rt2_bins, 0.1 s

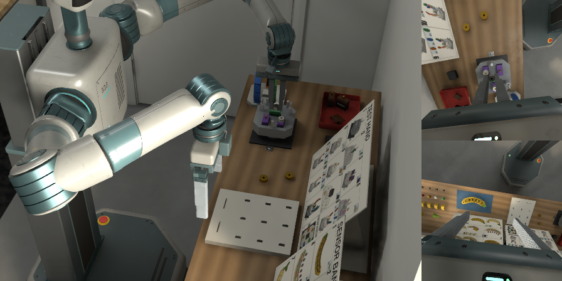R 483 -360 414, 0 0 -100, 0 100 0, 128. L 551 283 138, 1 0 -100, -100 1 -1, 18. Base. Camera 702 -1270 1435, -17 71 -68, 98 22 -1

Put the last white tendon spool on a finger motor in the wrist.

0 128 128 128 128 128 128 0 125 128 123 128 128 128 255 128 128 128
